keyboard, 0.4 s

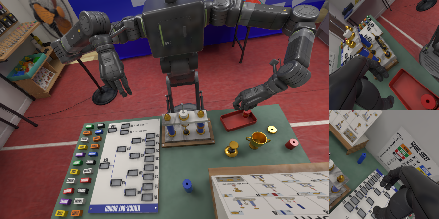R -217 389 409, 0 100 0, 25 0 -97, 44, tips 15 18 125, 24 76 126, 6 77 125, -10 40 66, -21 39 59. L 259 621 426, 0 100 -1, 100 0 -8, 40, tips 15 -19 124, 23 -74 125, 6 -75 125, -10 -40 66, -21 -39 59. Base. Camera 1641, -15 80 59, 98 18 0

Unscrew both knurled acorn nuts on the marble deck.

R> d57 f67 s13 e20 x4 thumb 0 1 0 index 0 -1 0 middle 0 -3 0 ring 0 1 -1 L> a43 r52 s35 e30
